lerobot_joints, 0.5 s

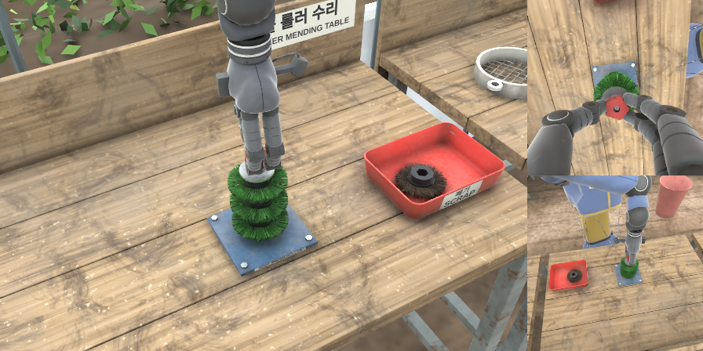R joints 128 23 -120 101 -70 31 9, 768 -90 184, 0 0 -100, -90 43 0, 21, tips 0 -22 176, 15 21 177, -15 22 178. Torso joints 540. Base. Camera 245 347 746, 56 -49 -67, -68 -73 -4
{"j1.pos": 127.8, "j2.pos": 23.4, "j3.pos": -120.2, "j4.pos": 100.6, "j5.pos": -70.4, "j6.pos": 30.8, "j7.pos": 9.1, "grip.pos": 14, "thumb_x.pos": 0.0, "thumb_y.pos": -22.4, "thumb_z.pos": 176.2, "index_x.pos": 15.2, "index_y.pos": 20.9, "index_z.pos": 177.2, "middle_x.pos": -15.2, "middle_y.pos": 22.2, "middle_z.pos": 177.8, "t1.pos": 540.1, "forward.pos": 0.0, "left.pos": 0.0, "turn_left.pos": 0.0}

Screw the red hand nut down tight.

{"j1.pos": 124.3, "j2.pos": 25.0, "j3.pos": -114.5, "j4.pos": 100.3, "j5.pos": -75.9, "j6.pos": 28.1, "j7.pos": 62.9, "grip.pos": 4, "thumb_x.pos": 0.0, "thumb_y.pos": -3.2, "thumb_z.pos": 167.8, "index_x.pos": 15.2, "index_y.pos": 8.7, "index_z.pos": 172.7, "middle_x.pos": -15.2, "middle_y.pos": 6.2, "middle_z.pos": 172.4, "t1.pos": 541.2, "forward.pos": 0.0, "left.pos": 0.0, "turn_left.pos": 0.0}
